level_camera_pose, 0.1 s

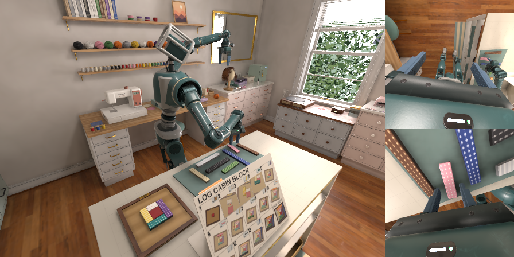R 287 637 1052, -1 100 1, -88 0 -47, 46. L 254 170 1522, 0 100 0, 41 0 -91, 110. Base. Camera 1555, 0 45 89, 100 0 0
R572659513499600501412500453046 L564543630500600500541500409110 B500500500

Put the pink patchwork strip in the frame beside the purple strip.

R572661513499600501411500454046 L563543630
